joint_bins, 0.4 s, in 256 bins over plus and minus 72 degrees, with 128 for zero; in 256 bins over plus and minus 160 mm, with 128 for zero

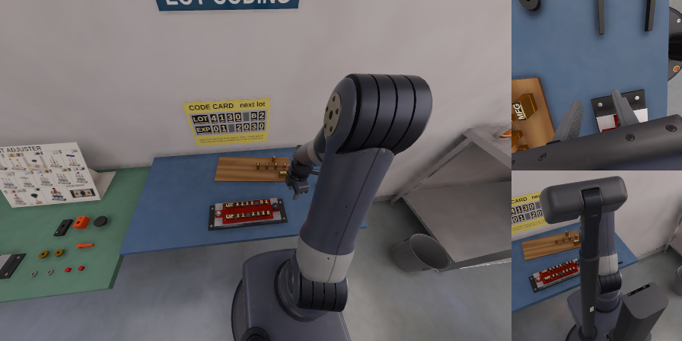R joints 10 27 112 0 41 75, 392 -60 87, 0 0 -100, -100 -8 0, 44. Torso joints 542. Base. Head -6 50. Camera 17 145 713, 63 -7 -77, -11 -99 0

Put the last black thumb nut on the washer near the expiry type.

149 141 107 129 136 33 102 128 128 128 128 128 128
